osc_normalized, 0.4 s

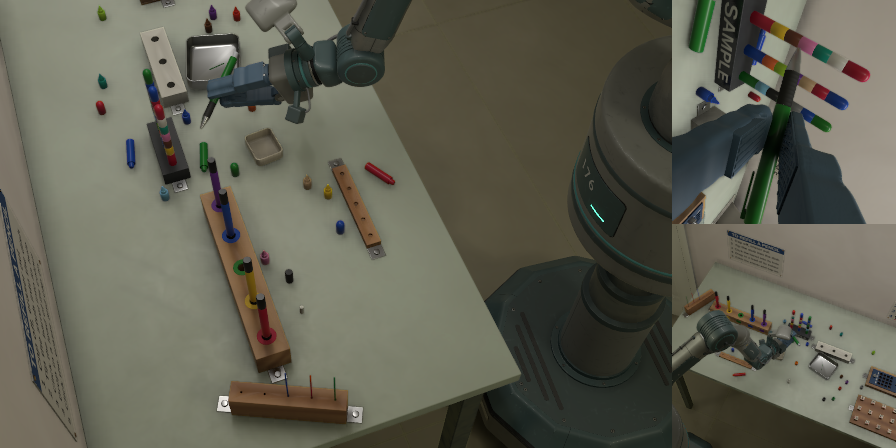R 715 -300 135, 91 -24 -34, 37 9 93, 12. Base. Camera 755 701 1217, -13 -54 -83, -97 24 -1

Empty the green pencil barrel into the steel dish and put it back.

[-0.102, 0.584, 0.018, -0.518, 0.160, 0.346, 1.00, 0.000, 0.000, 0.000]
